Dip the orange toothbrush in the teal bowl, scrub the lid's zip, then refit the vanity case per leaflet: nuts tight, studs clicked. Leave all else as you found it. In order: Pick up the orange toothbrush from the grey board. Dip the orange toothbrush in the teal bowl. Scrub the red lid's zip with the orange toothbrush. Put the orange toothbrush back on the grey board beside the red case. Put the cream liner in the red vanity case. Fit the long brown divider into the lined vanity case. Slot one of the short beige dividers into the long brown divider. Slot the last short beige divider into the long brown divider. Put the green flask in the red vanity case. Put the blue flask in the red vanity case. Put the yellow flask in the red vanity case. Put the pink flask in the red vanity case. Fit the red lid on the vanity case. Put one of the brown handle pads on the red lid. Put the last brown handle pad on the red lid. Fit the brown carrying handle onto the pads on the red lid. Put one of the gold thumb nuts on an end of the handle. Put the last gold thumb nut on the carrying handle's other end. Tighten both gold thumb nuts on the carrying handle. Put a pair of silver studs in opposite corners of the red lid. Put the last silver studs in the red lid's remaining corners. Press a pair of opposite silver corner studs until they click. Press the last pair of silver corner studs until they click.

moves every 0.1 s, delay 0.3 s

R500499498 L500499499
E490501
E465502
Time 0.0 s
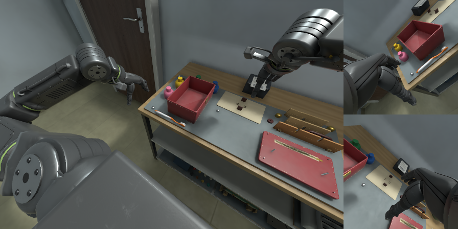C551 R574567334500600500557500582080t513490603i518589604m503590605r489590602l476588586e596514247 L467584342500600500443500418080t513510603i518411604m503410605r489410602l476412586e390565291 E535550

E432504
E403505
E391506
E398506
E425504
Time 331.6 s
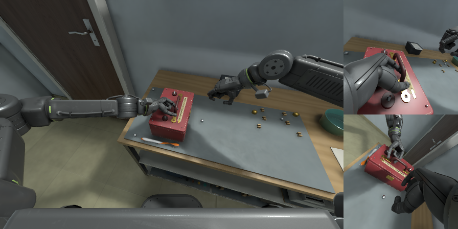C553 R547590333500600499409500542017t514518590i514561591m506537563r492534555l482533550e620547271 L504604333582554480480495402014t513479604i513441605m506463557r492465550l482467546e397559290 E500552

Lm500500501
Ll500500501
Ll501500501
L499499499l501500501
Ll500500501
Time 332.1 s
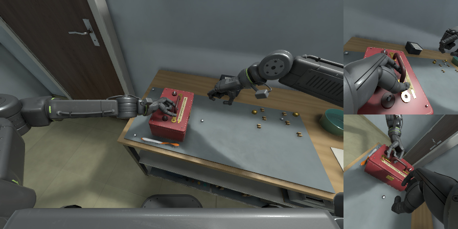C553 R547590333500600499409500542017t514518590i514561591m506537563r492534555l482533550e620547271 L504604333582554480480495402015t513480604i513441605m506464562r492466555l481467548e397559290 E500552

Ll500500501
L497498500l500500501
L494496501
L491495501
L489494501
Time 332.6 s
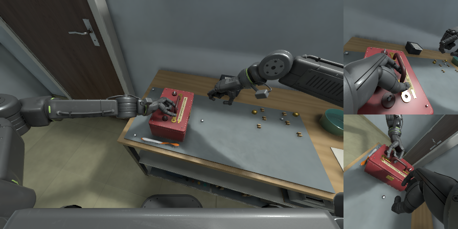C553 R547590333500600499409500542017t514518590i514561591m506537563r492534555l482533550e620547271 L504603333582554480480495402015t513480604i513441605m506464562r492466555l482467549e397559290 E500552

L487491502
L485489503
L483484503
L483481503
L487484502
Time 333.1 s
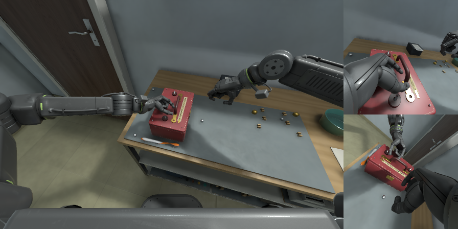C553 R547590333500600499409500542017t514518590i514561591m506537563r492534555l482533550e620547271 L500601334582554480480495402015t513480604i513441605m506464562r492466555l482467550e395556289 E500552

L493491501
hold
hold
hold
hold
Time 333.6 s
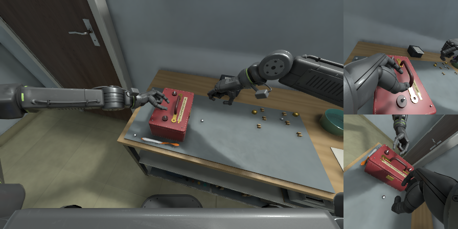C553 R547590333500600499409500542017t514518590i514561591m506537563r492534555l482533550e620547271 L495595335582554480480495402015t513480604i513441605m506464562r492466555l482467550e393546286 E500552

hold
hold
L501500498
hold
hold
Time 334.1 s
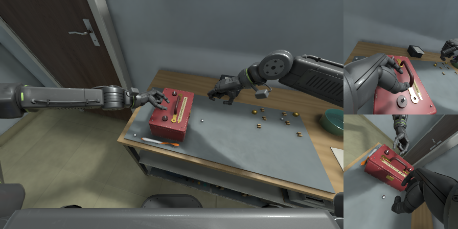C553 R547590333500600499409500542017t514518590i514561591m506537563r492534555l482533550e620547271 L495596335582554480479495402015t513480604i513441605m506464562r492466555l482467550e393546286 E500552

hold
R487500502501498500500 L497499501501504503500
R475501506501496500500t500503500i500497500m500500499 L494499505503509506500
R465503508500494500500t500500501i500500501 L490499509505513509500
R461503509500494500500i500500501 L487498512506515511500e540436513
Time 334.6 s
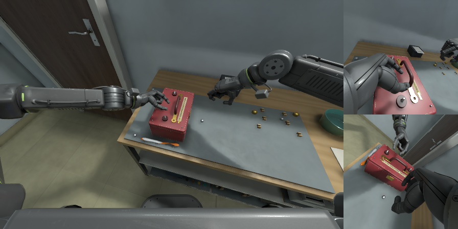C553 R547590333500600499409500542017t514518590i514561591m506537563r492534555l482533550e620547271 L495596335582554480479494402015t513480604i513441605m506464562r492466555l482467550e393546287 E500552

R460503509500494500500t500499500i500501500 L485497513506516512500e536450510
R459502509501494500500 L484497512506517513500e527469507
R459503509501494500500 L485498511506518513500e519483506
R459503509501494500500 L485499511506518513500e515491506
R459503509501494500500 L485499511507518513500e514494506
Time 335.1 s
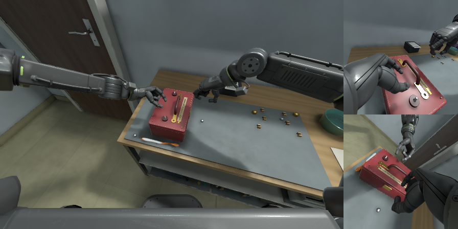C553 R532591336500600499406501535017t514519591i514560592m506537562r492534555l482533550e613547282 L490596339569566469461498408015t513480604i513441605m506464562r492466555l482467550e404526291 E500552

R460503509501494500500 L485499511508518512500
R461503509501494500500 L486499511510518511500e510500506
R464502508501494501500 L487499510510518509500e506504506
R475501505 L486499510511518509500e503508506
L486499510511517509500e501509505
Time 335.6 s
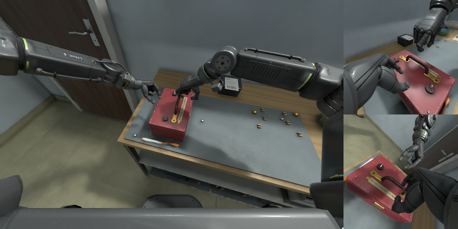C553 R515593341501600500403501526017t514519590i514560591m506537562r492534555l482533550e601547294 L484596343546580461439497421015t513480604i513441605m506464562r492466555l482467550e411521293 E500552

L486498510511517509500e501510505
L487498510511517508500e500511505
R500499499500500500500 L486499510512518508500e499513505
L486499510512518507500e498514505
L486499510513518506500e496515504
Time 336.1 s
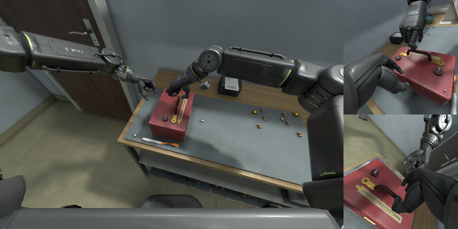C553 R507593343500600500402500522017t514519590i514560591m506537562r492534555l482533550e593547299 L477596348525590465420499439015t513480604i513441605m506464562r492466555l482467550e412523294 E500552

L486499509513517505500e495515503
L485499509513517504500e493517502
L485499509513517503500e493519502
L485500509513518503500
L485500509513517503500
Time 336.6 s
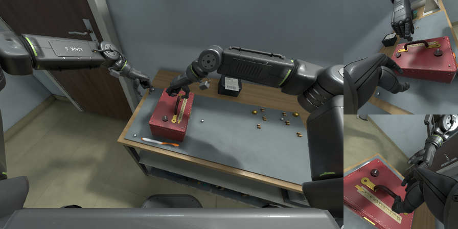C553 R507593343500600500402500522017t514519590i514560591m506537562r492534555l482533550e593547299 L471596353509597478407500462015t513480604i513441605m506464562r492466555l482467550e410528295 E500552

L487500508512516503500
L490499506510513503500
L493499504507508502500
hold
hold
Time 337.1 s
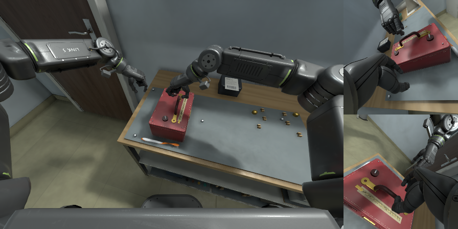C553 R507593343500600500402500522017t514519590i514560591m506537562r492534555l482533550e593547299 L464596358501600495401501486015t513480604i513441605m506464562r492466555l482467550e408533296 E500552

hold
hold
hold
hold
R502500499
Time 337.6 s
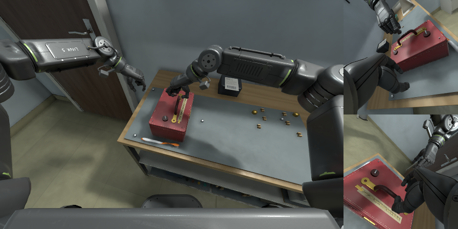C553 R507593343500600500402500522017t514519590i514560591m506537562r492534555l482533550e593547299 L463596359500600500400500491015t513480604i513441605m506464562r492466555l482467550e407534296 E500552

hold
hold
hold
hold
R500508499
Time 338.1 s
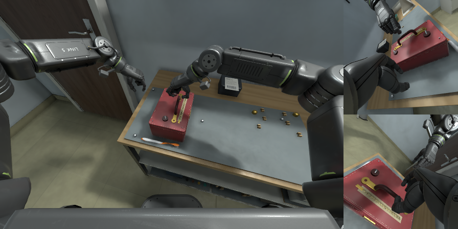C553 R508593343500600500402500522017t514519590i514560591m506537562r492534555l482533550e593548299 L463596359500600500400500491015t513480604i513441605m506464562r492466555l482467550e407534296 E500552

R500516500
R501522501
R501521501t500503500i500497500e498509502
R501516499t501505500i501495500e499506501
R500509498e499503501
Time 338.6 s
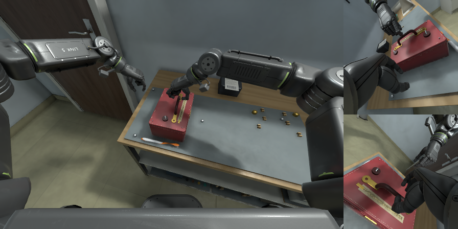C553 R508597343500600500402500522017t514519590i514560591m506537562r492534555l482533550e593549299 L463596359500600500400500491015t513480604i513441605m506464562r492466555l482467550e407534296 E500552

Ri501495500e498502501
Ri500495500
Rt500501500i500495500
Rt500502500i500495500
Rt500503500i501495500
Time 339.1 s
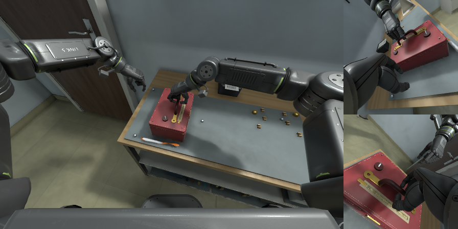C553 R508602343500600500402500522009t515524591i515554591m506537562r492534555l482533550e593551300 L463596359500600500400500491015t513480604i513441605m506464562r492466555l482467550e407534296 E500552

Rt500504500i501495500
Ri501495500
Rt500501499i500499499
Rt500502498i500498498m500500498r500500498l500500498
Rm500500497
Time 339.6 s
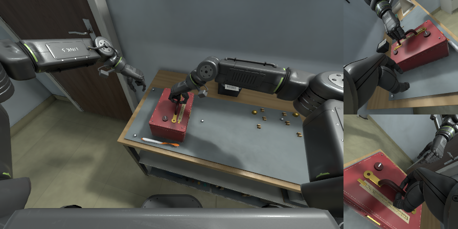C553 R508602343500600500402500522003t515526591i516548592m506537562r492534555l482533550e593551300 L463596359500600500400500491015t513480604i513441605m506464562r492466555l482467550e407534296 E500552

Rt501504498i501495498r500500498
Rm500500497r500500498l500500498
R500497499m500500497r500500498
R500494499r499500498l501500498
R500491499t500504499m500500498r499500498l500501498
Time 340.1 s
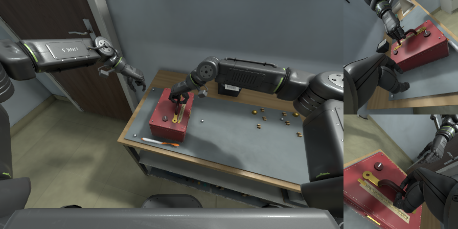C553 R508602343500600500402500522003t515526590i516547591m506537559r492534553l482533548e593551299 L463596359500600500400500491015t513480604i513441605m506464562r492466555l482467550e407534296 E500552

R500489499500501499500
R499487500499503497500
R497486500499505496500
R494487500499506495500
R490490501
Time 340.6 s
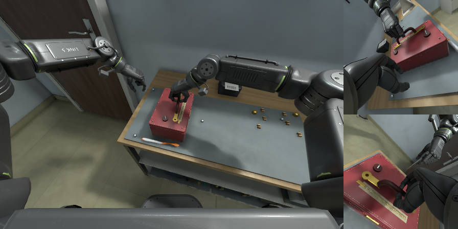C553 R508599343501600500403501522003t515526590i516547592m506537556r491534550l482534545e593550299 L463596359500600500400500491015t513480604i513441605m506464562r492466555l482467550e407534296 E500552

R486494502499503498500
R485498502
R485499502
R485500502
R487500502501500500500
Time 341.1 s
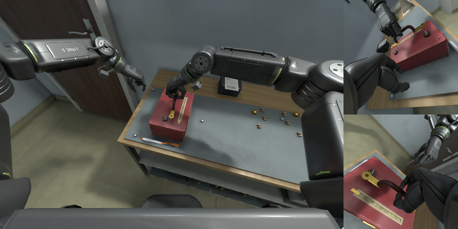C553 R504595344506600498404506528003t514526590i516547592m506537556r491534550l482534545e589546302 L463596359500600500400500491015t513480604i513441605m506464562r492466555l482467550e407534296 E500552

R492499501
hold
hold
hold
R501501499
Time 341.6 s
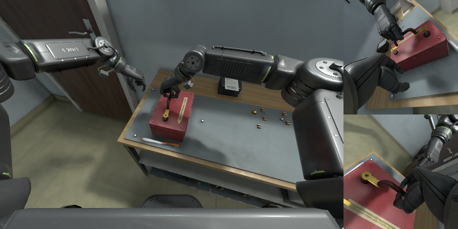C553 R499596345506600498404506529003t514526590i516547592m506537556r491534550l482534545e584546304 L463596359500600500400500491015t513480604i513441605m506464562r492466555l482467550e407534296 E500552

R501502500501501500500e499497500
R501502500501502500500e501498499
R501501500501502501500e500499500
R501500499501502501500
R501500499
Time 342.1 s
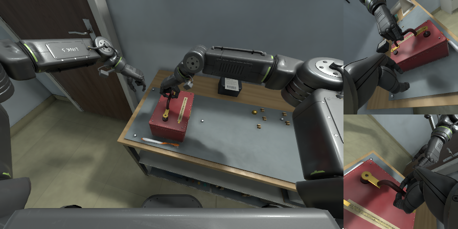C553 R499596345506600499405506529003t514526590i516547592m506537556r491534550l482534545e583546304 L463596359500600500400500491015t513480604i513441605m506464562r492466555l482467550e407534296 E500552

hold
R500500499
hold
hold
R500500499
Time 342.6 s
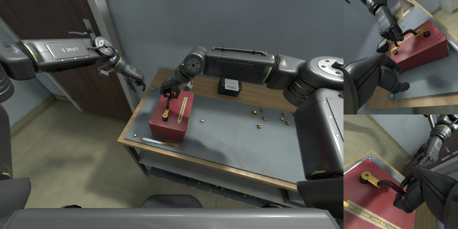C553 R499596346505600500405505531003t514526590i516547592m506537556r491534550l482534545e584545304 L463596359500600500400500491015t513480604i513441605m506464562r492466555l482467550e407534296 E500552

R500501499
R500502499
R500503499
R500503498t502504499r500501499
R500503498
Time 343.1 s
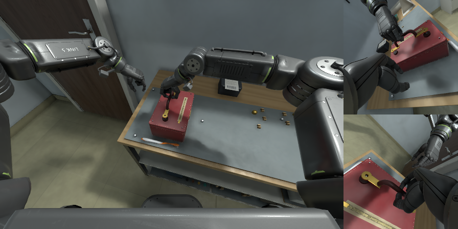C553 R499597346505600500405505531003t514526590i516547592m506537556r491534550l482534545e584545304 L463596359500600500400500491015t513480604i513441605m506464562r492466555l482467550e407534296 E500552

R501502499
R501501499
hold
hold
R500501499
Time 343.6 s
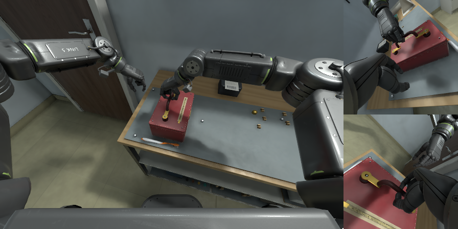C553 R499598346505600500405505531003t515526591i516547592m506537556r491535549l482534545e584546304 L463596359500600500400500491015t513480604i513441605m506464562r492466555l482467550e407534296 E500552

R500502499
R500504499
R501504499
R501503499
hold
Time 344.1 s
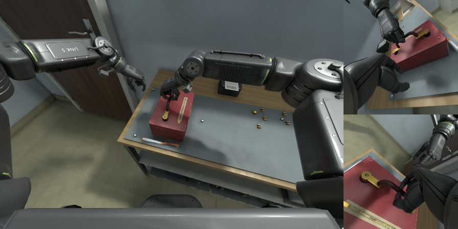C553 R499599346505600500405505531003t515526591i516547592m506537556r491535549l482534545e584546304 L463596359500600500400500491015t513480604i513441605m506464562r492466555l482467550e407534296 E500552

hold
hold
Rt500503499i500497499
Rt500501500i500499500
Rt500499500i500501500
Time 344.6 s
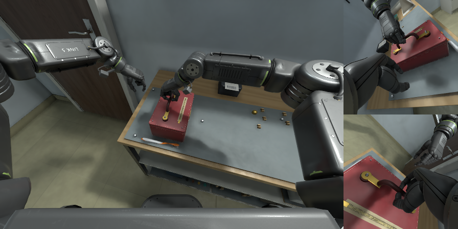C553 R499600346505600500405505531003t515526591i516547592m506537556r491535549l482534545e584547304 L463596359500600500400500491015t513480604i513441605m506464562r492466555l482467550e407534296 E500552

Ri500501500
Rt500498500i500502500
Rt500497500i500503500
Rt500494499i500507499m500500501r500500501l500500501
Rt499491500i499512499m500500504
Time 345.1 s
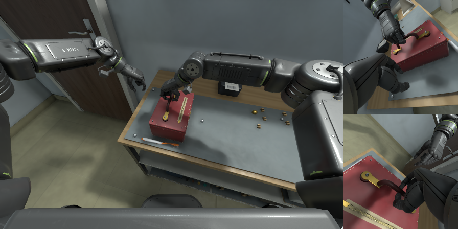C553 R499600346505600500405505531005t515525591i516548592m506537556r491535549l482534545e584547304 L463596359500600500400500491015t513480604i513441605m506464562r492466555l482467550e407534296 E500552

Rt499495500m500500505r500500503l500500502
Rt499499500i498506500l500500502
Ri499502500m500500503r500500503
Rl500500501
R500499499l500500501
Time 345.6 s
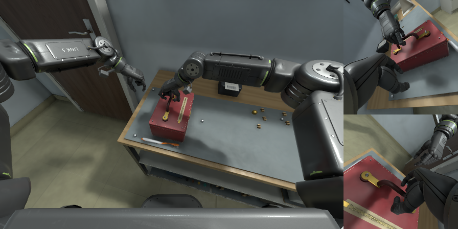C553 R499600346505600500405505531019t514517591i515560591m506537560r491535551l481534546e584547304 L463596359500600500400500491015t513480604i513441605m506464562r492466555l482467550e407534296 E500552

Rr500500501
R500498499l501500501
R501493499
R501487499r500499501
R501477499
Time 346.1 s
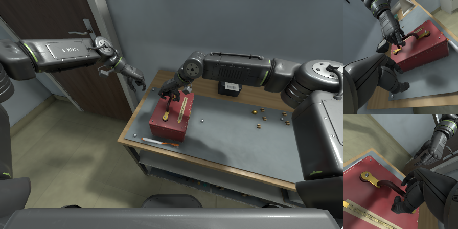C553 R499600346505600500405505531018t514518590i514561591m506537562r491535554l481534548e584547304 L463596359500600500400500491015t513480604i513441605m506464562r492466555l482467550e407534296 E500552

R500472498l500499501
R500477498
hold
hold
hold
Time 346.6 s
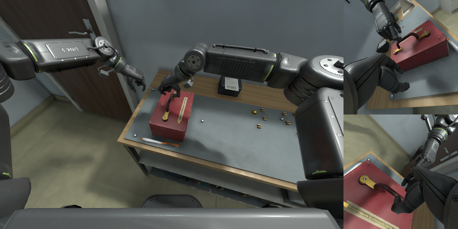C553 R499593346505600500405505531018t514518590i514561591m506537562r491534555l482533549e584545304 L463596359500600500400500491015t513480604i513441605m506464562r492466555l482467550e407534296 E500552

R500499499
hold
Rt500499501i500501502m500500501
Rt500495507i500507508m499501510
Rt500485513i501517513m498511529
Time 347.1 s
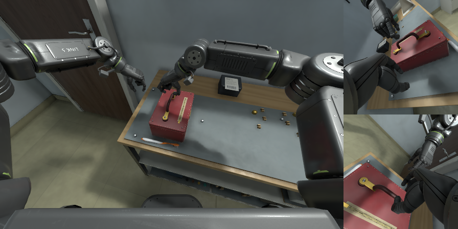C553 R499591346505600500405505531018t514518590i514561591m506537562r491534555l482533550e584543303 L463596359500600500400500491015t513480604i513441605m506464562r492466555l482467550e407534296 E500552

Rt500477512i504522511m499537540
Rt501476506i506520505m500549532
Rt499485501m501541515
Ri503504499m501523502
Rt498498499
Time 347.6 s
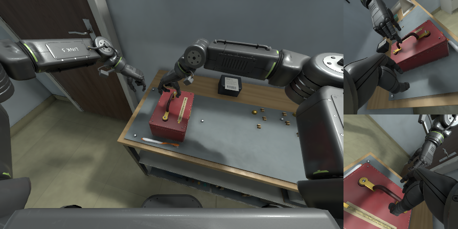C553 R499591346505600500405505531056t514500604i516582605m504556599r491534555l482533550e584543304 L463596359500600500400500491015t513480604i513441605m506464562r492466555l482467550e407534296 E500552

hold
hold
hold
hold
hold
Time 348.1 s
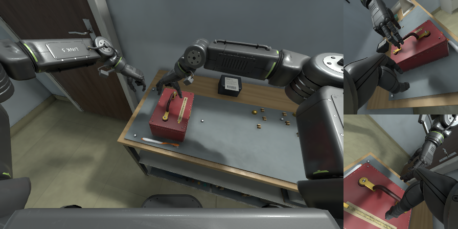C553 R499591346505600500405505531080t513490603i520587605m505589605r491534555l482533550e584543304 L463596359500600500400500491015t513480604i513441605m506464562r492466555l482467550e407534296 E500552

hold
hold
hold
hold
hold
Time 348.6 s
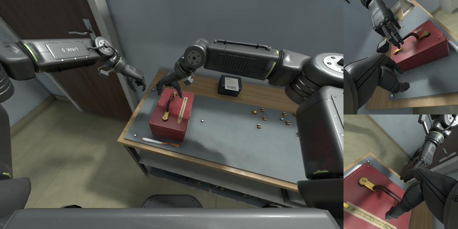C553 R499591346505600500405505531080t512489603i520587605m505589605r491534555l482533550e584543304 L463596359500600500400500491015t513480604i513441605m506464562r492466555l482467550e407534296 E500552

R507486499501502500500t500509502i500497501m501497500
R516475500501505500500t500514502i500492501m501491500e511485493
R535474500500512500500t500516501i500489500m500488500
R553483500500518500500t500512500i500491499m500488500
R565492501500522500500t500510500i500492499m500488500
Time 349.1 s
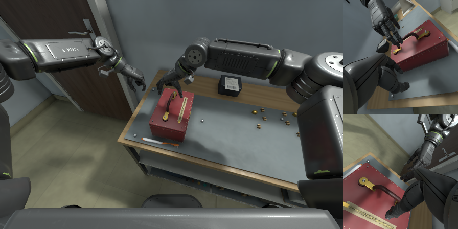C553 R500589346505600500406505533080t512493604i520586606m505588605r491534555l482533550e584543303 L463596359500600500400500491015t513480604i513441605m506464562r492466555l482467550e407534295 E500552

R570497501500523501500i500490500m500488500e546499467
R571499501500524501500t500510499i500497500m500498499e544500464
R570499501500524500500t502524495i499491499m500493498r500500498l501500499e540500463
R570499501500524500500t500501500i500497500m500497500r500500501l501500500
R570499501500524500500t501509498i500491499m500491499r500500499
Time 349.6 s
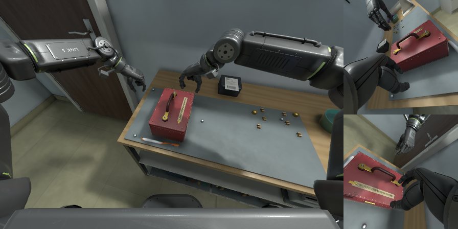C553 R523583347504600499418504557046t512511605i520569605m505569605r491534555l482533550e600539293 L463596359500600500400500491015t513480604i513441605m506464562r492466555l482467550e407534296 E500552

R571500501500524500500t499488502i501500500m500500501r500500501l500500501
R571500501500524500500
R571500501500524500500
R570499501500525500500e518505468
R570499502501525499500t500499500
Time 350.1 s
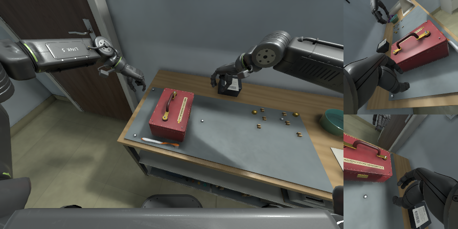C553 R552583348502600498442503582031t513519604i520563605m505564605r492534555l482533550e616540277 L463596359500600500400500491015t513480604i513441605m506464562r492466555l482467550e407534296 E500552

R570499502501525499500
R570499501501524499500
R570499501500524500500
R570501501500524500500
R570504502500524500500
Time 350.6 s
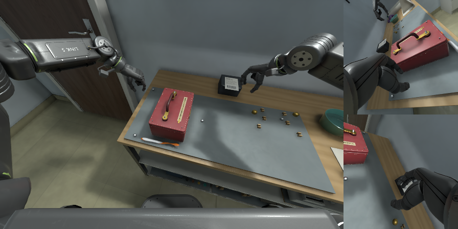C553 R582583349501600498475502597039t512513604i520565605m505566605r492534555l482533550e624543263 L463596359500600500400500491015t513480604i513441605m506464562r492466555l482467550e407534296 E500552

R570510501501524499500
R569516501501524499500
R566524501501523499500e501504495
R564530501501522499500e500502501
R562534501501522499500
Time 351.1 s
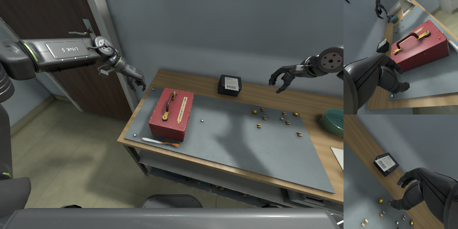C553 R611585350500600499509501600039t512513604i520565605m505566605r492534555l482533550e627547254 L463596359500600500400500491015t513480604i513441605m506464562r492466555l482467550e407534296 E500552

R561535501501522499500
R561536501501521498500
R561536501501521498500
R561536501501521499500
R560535501501521499500
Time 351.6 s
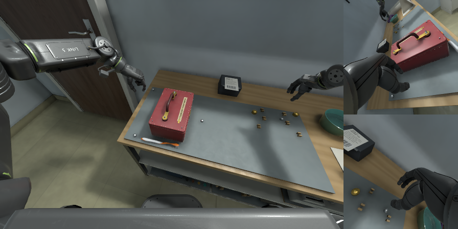C553 R638598351499600499541501591039t512513604i520565605m505566605r492534555l482533550e628549253 L463596359500600500400500491015t513480604i513441605m506464562r492466555l482467550e407534296 E500552

R554532501501519499500
R545526501501516498500
R529517501500511498500
hold
hold
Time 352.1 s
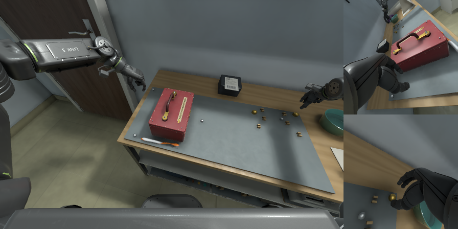C553 R663613351499600500565501576040t512513604i520565605m505566605r492534555l482533550e625552262 L463596359500600500400500491015t513480604i513441605m506464562r492466555l482467550e407534296 E500552

R500499499
hold
hold
hold
hold
